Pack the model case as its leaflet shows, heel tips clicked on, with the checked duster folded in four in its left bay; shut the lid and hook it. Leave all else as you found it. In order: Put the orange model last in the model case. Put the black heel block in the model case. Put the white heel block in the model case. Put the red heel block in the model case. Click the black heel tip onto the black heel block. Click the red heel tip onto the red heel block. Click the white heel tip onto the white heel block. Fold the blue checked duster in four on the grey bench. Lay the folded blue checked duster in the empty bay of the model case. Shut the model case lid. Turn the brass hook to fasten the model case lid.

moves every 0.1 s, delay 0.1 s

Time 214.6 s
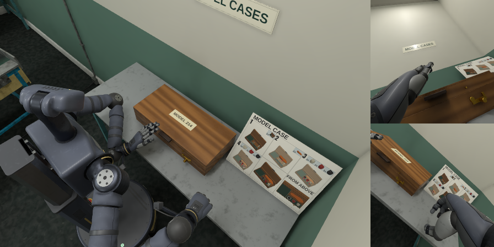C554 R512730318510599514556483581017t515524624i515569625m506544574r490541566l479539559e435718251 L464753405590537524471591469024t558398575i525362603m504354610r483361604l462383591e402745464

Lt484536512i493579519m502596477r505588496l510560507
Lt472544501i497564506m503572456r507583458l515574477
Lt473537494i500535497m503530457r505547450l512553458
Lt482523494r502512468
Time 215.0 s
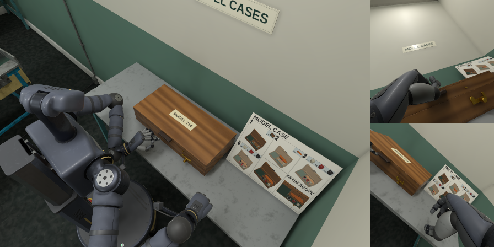C554 R512730318510599514556483581017t515524624i515569625m506544574r490541566l479539559e435718251 L464754405590537524471591469000t536438586i516443627m506454587r489457588l472455586e402745464

Lm500502493l503501485
Lt496504498i500502499m500500497r500500495l501500496
L503502498503501501500t497503498i501504499e499502501
L507505494508504504500i500503500e496503502
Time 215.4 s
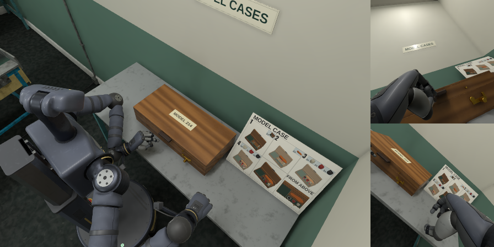C554 R512730318510599514556483581017t515524624i515569625m506544574r490541566l479539559e435718251 L464754405590537524471591470000t523454581i517450625m506456575r490460568l477461561e402745464

L510507491512506506500e492505503
L511509490515507507500e490506504
L512510490516507508500e489508504
L512509490516507508500e489508503
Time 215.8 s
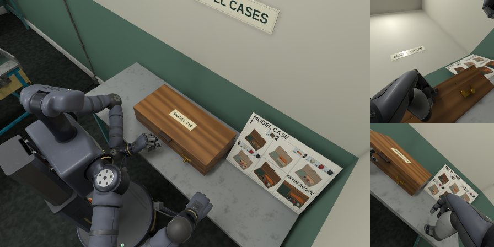C554 R512730318510599514556483581017t515524624i515569625m506544574r490541566l479539559e435718251 L469757401588540524461591490000t521456580i517453624m506456574r490460567l478461560e400747465

L512509489516508508500e490507502
L513510489516508508500e495503502
L513510490515508508500e504494502
L512509489515508508500
